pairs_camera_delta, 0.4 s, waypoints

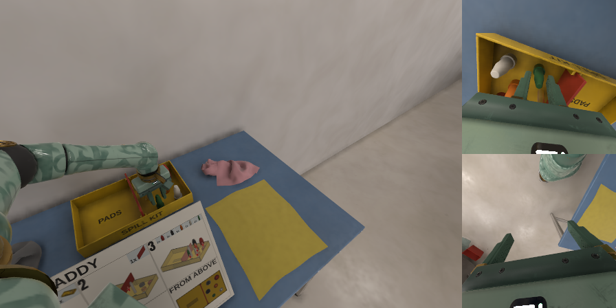R 392 224 247, 0 75 66, -90 -29 33, 110. L -262 159 755, -2 75 66, -75 43 -51, 32. Base. Head 26 41. Camera 683, 0 -75 -66

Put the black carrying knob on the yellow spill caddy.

R: position x=+0 y=+0 z=+0 | L: position x=+0 y=-42 z=-35 rotation rx=-0.1 ry=+0.0 rz=-0.1 | base forward=+0 left=+0 turn_left=+0.0 | head pan=-0.1 tilt=+0.0
